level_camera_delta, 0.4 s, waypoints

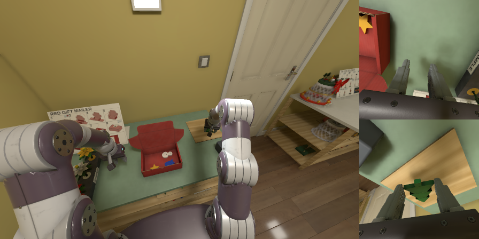R 216 619 591, 7 93 35, -98 0 20, 56. L -320 595 343, 1 99 16, -97 4 -24, 36. Base. Camera 721, 0 66 75, 100 0 0

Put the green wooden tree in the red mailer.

R404484398492505502486 L500500500500500500500 B500500500
